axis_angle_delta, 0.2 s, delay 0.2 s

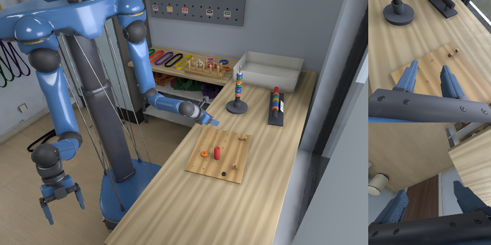R 548 -417 241, 35 -15 -93, 3 99 -15, 94. L 457 398 145, 13 73 -67, 98 -18 0, 47. Base. Camera 1205 -366 1003, -62 47 -63, 64 77 -6

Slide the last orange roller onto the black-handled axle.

right position: 0.0 0.0 0.0
left position: 3.8 -7.7 -5.0; rotation: -1.00 0.02 0.06 2.4
base: 0.0 0.0 0.0
